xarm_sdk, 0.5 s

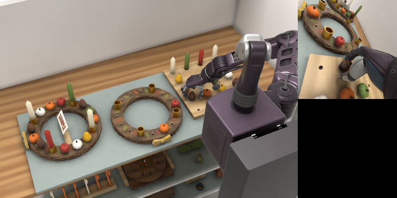R 455 -88 920, 1 0 -100, 57 82 1, 43, tips 13 11 105, 20 67 105, 6 67 105, -8 34 56, -18 32 50. Base. Camera -514 516 2074, 64 -27 -72, -40 -92 -1
arm.set_servo_cartesian([454.7, -87.5, 919.9, 179.7, 0.3, 145.2])
arm.set_gripper_position(452)
arm.move_thumb(12.9, 11.4, 104.5)
arm.move_index(19.6, 66.6, 105.5)
arm.move_middle(5.8, 67.0, 105.4)
arm.move_ring(-8.1, 34.0, 55.6)
arm.move_little(-17.8, 32.4, 50.2)
base.move(0.0, 0.0, 0.0)

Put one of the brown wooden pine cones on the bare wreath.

arm.set_servo_cartesian([454.7, -85.7, 920.0, 179.7, 0.2, 145.2])
arm.set_gripper_position(249)
arm.move_thumb(12.9, 21.3, 104.3)
arm.move_index(19.7, 56.3, 105.3)
arm.move_middle(5.1, 56.7, 105.1)
arm.move_ring(-9.1, 34.0, 55.6)
arm.move_little(-17.3, 32.5, 49.4)
base.move(0.0, 0.1, 0.0)
